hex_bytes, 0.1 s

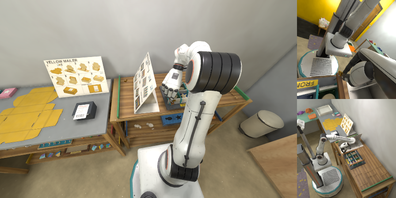R 162 525 447, -5 99 -9, -42 -10 -90, 0, tips 21 57 176, 23 76 178, 9 64 89, -14 61 79, -31 59 72. Base. Camera 652, 0 77 64, 100 0 0

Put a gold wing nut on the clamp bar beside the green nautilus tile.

7F67F9800800800800FFE800800800800800800800800800800800800800800800800800800
